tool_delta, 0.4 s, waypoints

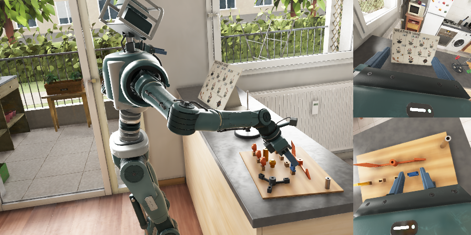R 371 545 981, 57 82 2, 4 0 -100, 41. L -103 241 1930, 94 29 16, 16 0 -99, 110. Base. Camera 612, -3 33 94, 100 9 0

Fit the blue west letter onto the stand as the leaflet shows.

R493500520500500500500 L500500500
